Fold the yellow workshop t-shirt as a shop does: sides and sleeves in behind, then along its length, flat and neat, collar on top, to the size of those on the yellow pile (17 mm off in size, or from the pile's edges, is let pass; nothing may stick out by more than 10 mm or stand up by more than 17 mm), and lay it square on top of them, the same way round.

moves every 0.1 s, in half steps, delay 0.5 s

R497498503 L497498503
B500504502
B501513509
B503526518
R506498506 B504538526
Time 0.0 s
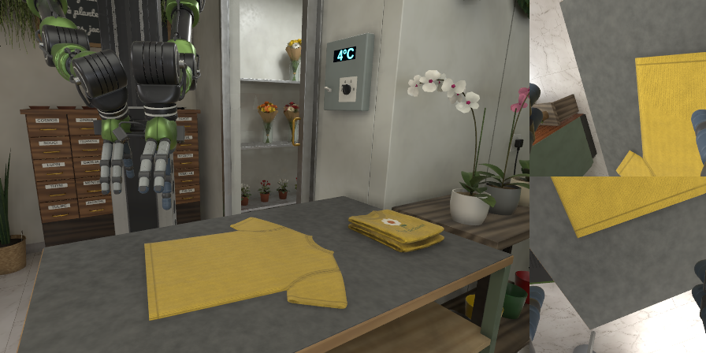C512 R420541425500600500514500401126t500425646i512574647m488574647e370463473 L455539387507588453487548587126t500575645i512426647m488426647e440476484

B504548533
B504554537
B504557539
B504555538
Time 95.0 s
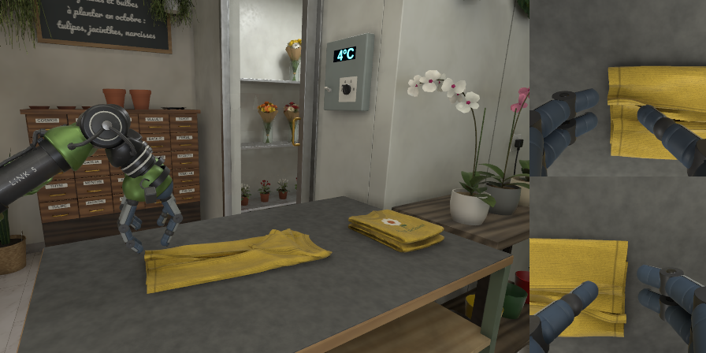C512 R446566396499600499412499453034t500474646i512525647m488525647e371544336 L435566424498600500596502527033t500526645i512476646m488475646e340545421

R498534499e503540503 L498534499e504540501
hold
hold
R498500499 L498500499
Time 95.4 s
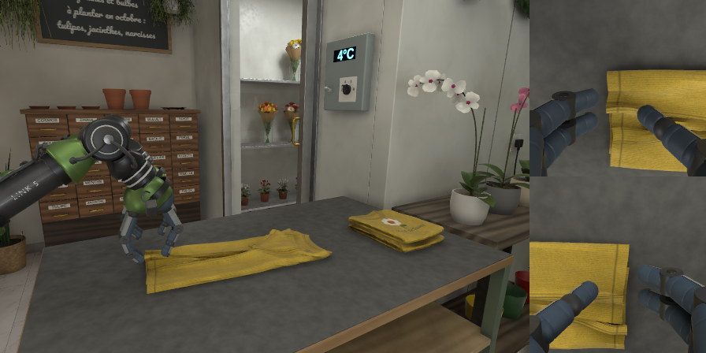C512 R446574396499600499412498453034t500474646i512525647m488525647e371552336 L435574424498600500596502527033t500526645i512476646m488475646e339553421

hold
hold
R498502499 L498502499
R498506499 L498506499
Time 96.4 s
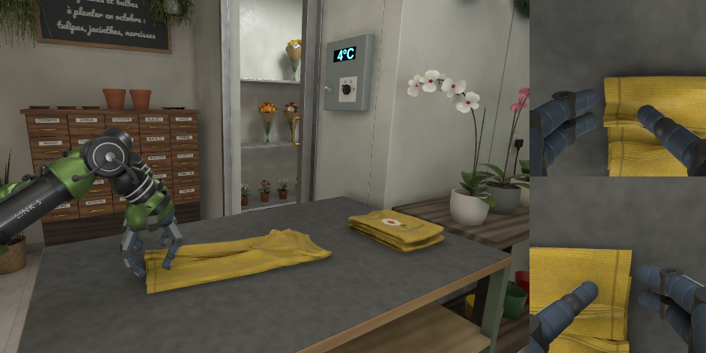C512 R446579396499600499412499453034t500474646i512525647m488525647e371557336 L435579424498600500596502527033t500526645i512476646m488475646e340558421

R498520499 L498520499
R498514499 L498514499
R498510499 L498510499
R498508499 L497508501
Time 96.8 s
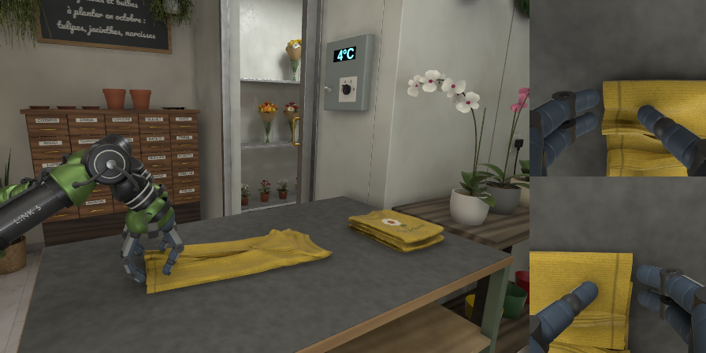C512 R446582396499600499411498454034t500474646i512525647m488525647e370557335 L435582424499600500596501528033t500526645i512476646m488475646e338558421

R498506499 L497506501
R498506499 L497506501
R498506499 L498506499
R498506499 L498508499
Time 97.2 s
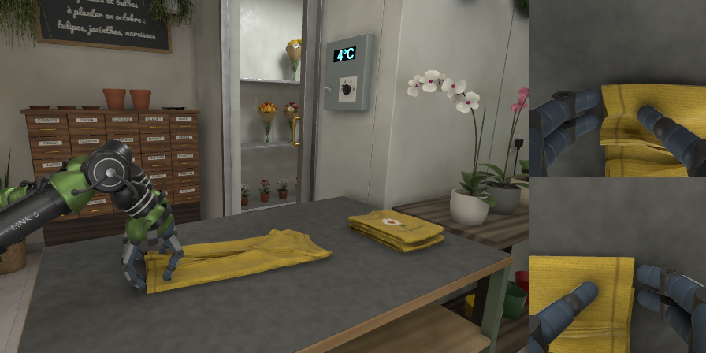C512 R446585396499600499411499455034t500474646i512525647m488525647e369557334 L435585424499600500596501529033t500526645i512476646m488475646e337558421

hold
Lt500501501
Rt500499500
hold
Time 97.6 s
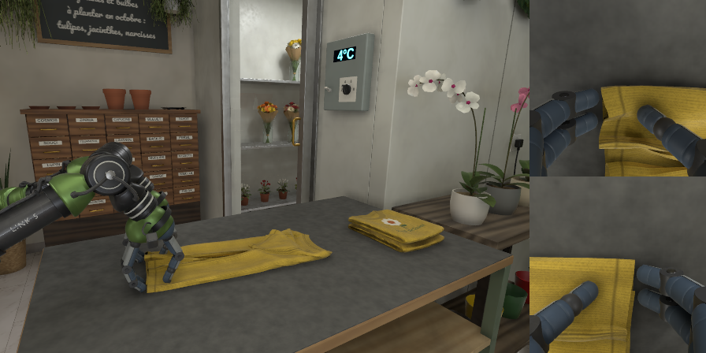C512 R446586396500600500411499455033t500474646i512525647m488525647e369558334 L434586424499600500596501529033t500526645i512476646m488475646e336558421

hold
R498504499500500500500 L496506499500498500500t500502501
R498504499501500498500 L496506499501498498500
R496504499501500496500 L496506499501500496500
R496504499501500496500 L496506499502500494500
R496504499501500496500 L496504499502500494500t500502501
R496502499501500496500 L496504499502500494500
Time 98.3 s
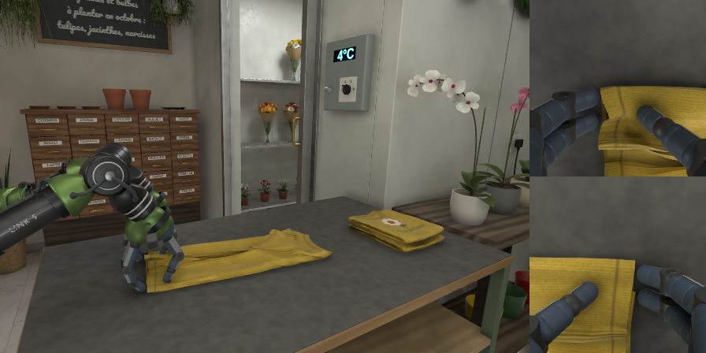C512 R446587396500600500411500455033t500474645i512525647m488525647e368558334 L435586424500600500596500529033t500525645i512476646m488475646e336559421

L496504501503500497500t500503501
Rt500499501
R498502499
L498504499500500500500
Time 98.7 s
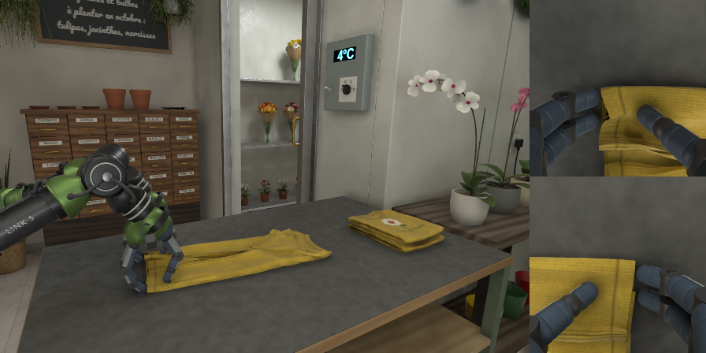C512 R446587396502600501411502455034t500474645i512525647m488525647e367558333 L434587424503600501596497529033t500526645i512476646m488475646e334559421

hold
hold
R500502500500500500500t500504500i500496500m500496500 L502504501t500496500i500503500m500504500
R504502501t500505500i500495500m500495500 L504504501500500500500t500495500i500504500
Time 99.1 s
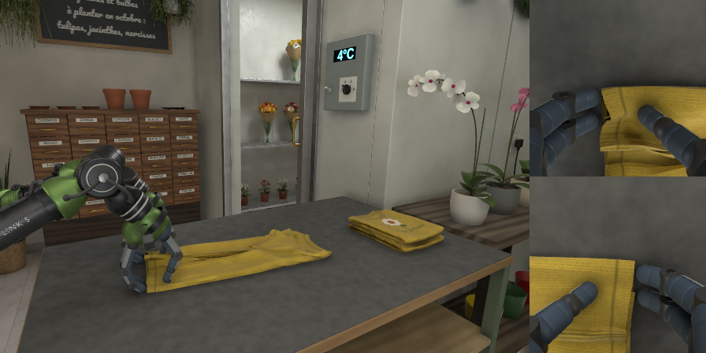C512 R446587396504600501411504455034t500474645i512525647m488525646e366558332 L434587424505600502596494529034t500526646i512476646m488475646e333559421

R506504502501500498500t500506500i500495500 L506504502501500498500t500494499i500504500m500505500
R505504504t500506500i500495500m500495500 L504504501t500494500i500504500m500504500
R503502503501500498500t500506500i500495500m500495500 L504504501501500498500t500495500i500504500m500504500
R503502503501500498500t500506500i500495500m500495500 L504504501t500495500i500504500m500505500
R506504502t500506500i500495500m500495500 L506504502501500498500t500495500i500504500m500505500
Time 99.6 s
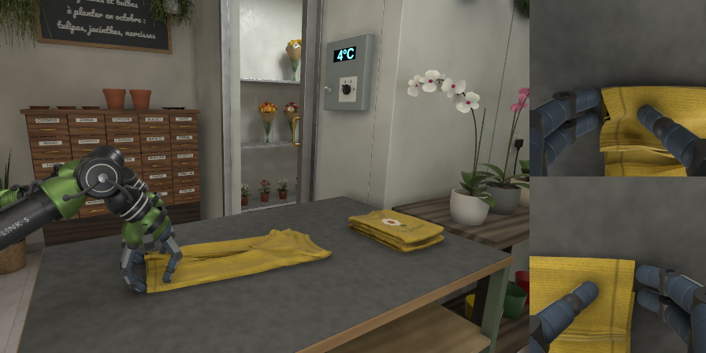C512 R446587396504600501411504455031t500475646i512523647m488523646e366558332 L434587424506600502596494529031t500525646i512477646m488477646e332559421

R506504502501500498500t500506499i500495500m500495500 L506504502t500495500i500504500m500505500
R506504502501500498500t500507499i500495500m500495500 L506504502501500498500t500495500i500504500m500505500
R506504502t500506500i500494500m500495500 L506504502t500495500i500504500m500505500
R505502504501502498500t500505500i500494500m500495500 L506504502501500498500t500495500i500504500m500505500
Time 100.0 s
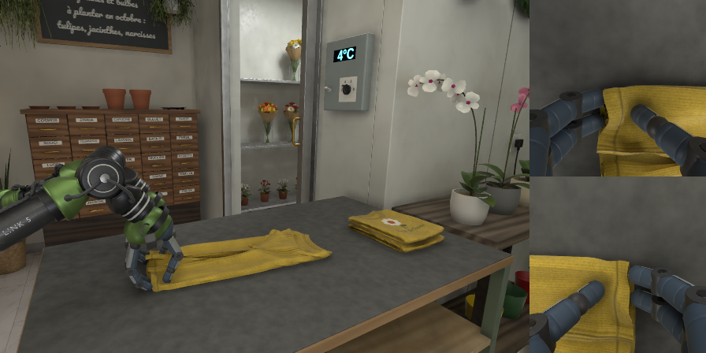C512 R447587397506600502411506455020t500480646i512517647m488517647e367558333 L436587425507600503595492529021t500519646i512482646m488481646e333559421

R503504503t500506500i500494500m500495500 L506504502t500495500i500505500m500506500
R502504501501500498500t500506500i500494500m500494500 Lt500495500i500505500m500506500
R500504500t500501499i500494499m500494499 Lt500495500i500505500m500506499
Ri500493499m500492499 Lt500500499i500505500m500507499
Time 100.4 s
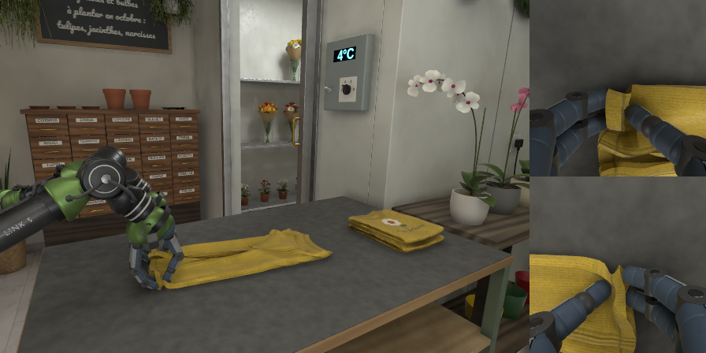C512 R448587397507600503411508455008t500486646i512512647m488512647e367558333 L437587425509600503595491528011t500514646i512486646m488486647e333559421

Rm500492499 Li500506500m500508499
Ri500498499m500495499 Lt500500499i500507499m500503498
Rt500511496i500492496m500491496 Li500507499
Rt500519491i500486492m500485492 Lt500496499i500505498m500507498
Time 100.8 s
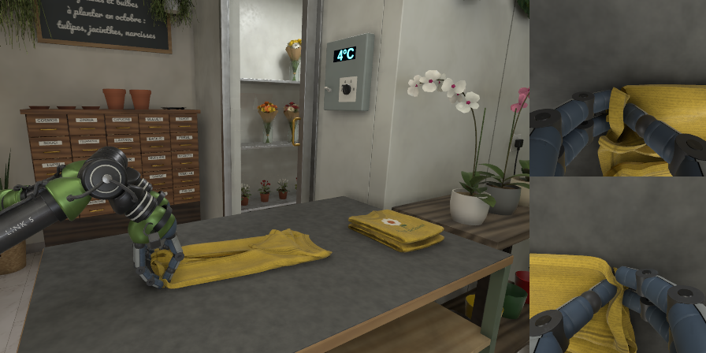C512 R449586398508600503411509455000t500490647i512506648m488509648e367558333 L438586425510599504595490528003t500510646i512490647m488490648e334559421

Rt500525486i500481489m500481489 Lt500487495i500511495m500514495
Rt500523487 Lt500480490i500517491m500520491
Ri500482490 Lt500477487i500519489m500521489
Lt500478488
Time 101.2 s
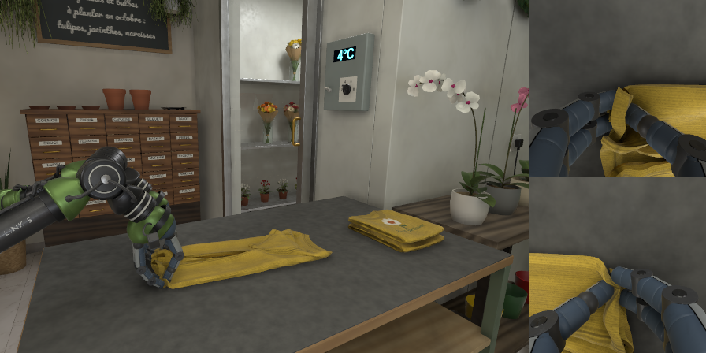C512 R449587397508600503411509455000t500488646i512503647m488506648e367558333 L438587425510599504595490528002t500512646i512494648m488492648e334559421

Lt500480489
Li500517491
hold
hold
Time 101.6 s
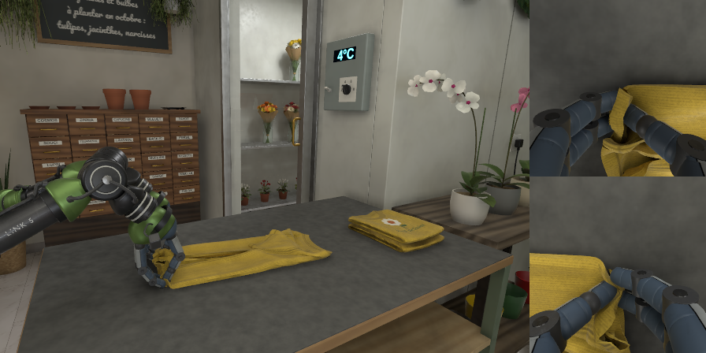C512 R449587398508600503411509455000t500491645i512503647m488504647e367558333 L438587425510599504595490528000t500510645i512495647m488494647e334559421

hold
R498500499 L498500499
R496498499
R496496499502500501500 L496496499
R495494496 L494494498
R493492496 L490492497
R487488494502500501500 L489490496499500497500
R483486495 L483488495
R479486493502500501500 L479486493496500499500
R473486491504500501500 L473486491
R468486488 L470486488496500499500
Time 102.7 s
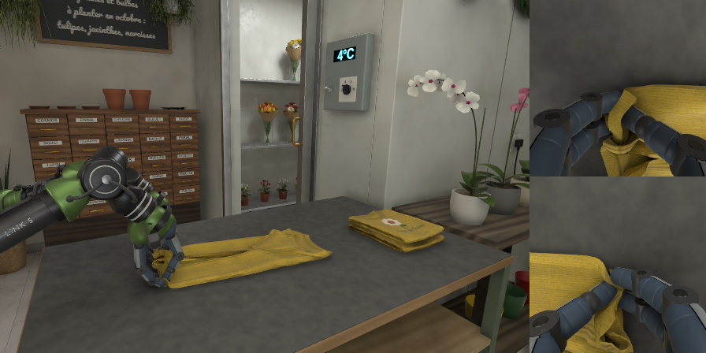C512 R449587398508600504411509455000t500491645i512503647m488504647e367558333 L438587425509599503595490528000t500509644i512496646m488495646e334559421

R464486487 L464486487
R461488485502500501500 L461488485
R459490485502500501500 L457488484498500499500
R454490481504500501500 L453490483496500499500
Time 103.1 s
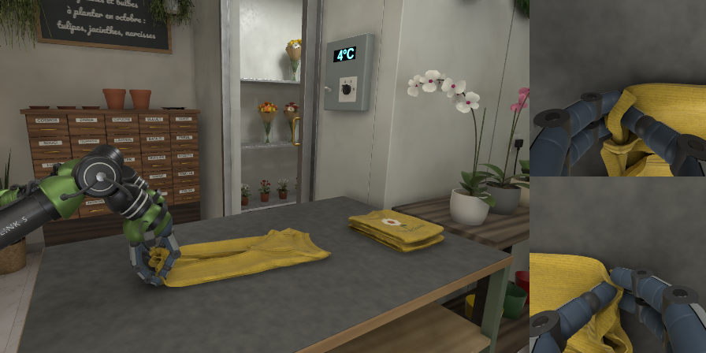C512 R447585397508600505411509455000t500491645i512503647m488504646e366559332 L436585425510599503595489529000t500509644i512496646m488495646e332560421

R452490480 L451492482
R447492481504500501500 L447492481496500499500
R445492480 L445492480
R442494479 L442494479
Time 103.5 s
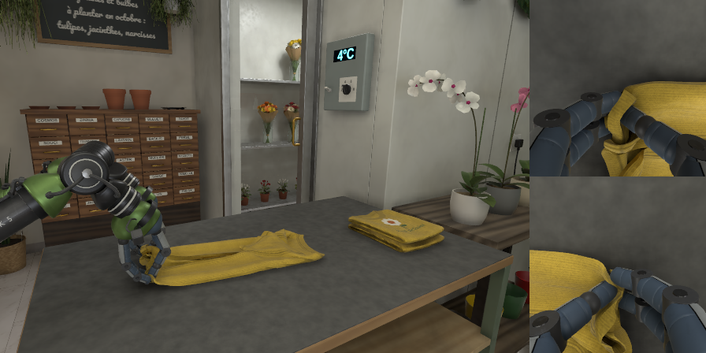C512 R442583395507600506411509455000t500491645i512503647m488504646e362559329 L431583423511599501595489529000t500509644i512496646m488495646e328560421

R440494477502500501500 L440494479498500499500
R438494476504500501500 L438494478496500499500
R438496476 L438494478
R436496475504500501500 L436496477496500499500
